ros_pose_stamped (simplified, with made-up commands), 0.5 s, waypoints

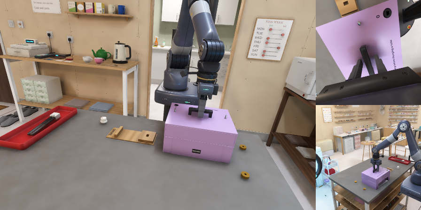R 456 140 1011, -1 -1 -100, -100 -1 1, 37. Base. Camera 1094 84 1290, -91 -16 -39, -20 98 6
pose: {position: {x: 0.4561, y: 0.1398, z: 1.0115}, orientation: {x: 0.709, y: -0.705, z: 0.000, w: 0.004}}
gripper: {position: 0.0375}
base: {forward: 0.0000, left: 0.0000, turn_left: 0.000}

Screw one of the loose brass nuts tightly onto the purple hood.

pose: {position: {x: 0.4551, y: 0.1682, z: 1.0561}, orientation: {x: 0.709, y: -0.705, z: 0.000, w: 0.003}}
gripper: {position: 0.0335}
